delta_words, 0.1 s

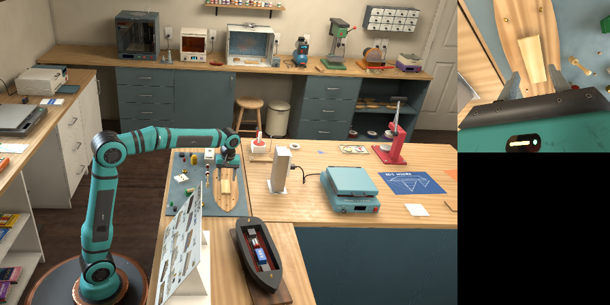R 55 1053 1540, 0 100 0, -100 0 -5, 59. Base. Camera 1127, 3 51 86, 100 -6 0

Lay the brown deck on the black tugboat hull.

R left 3 down 16 away 11 tipaway 0 B500500500
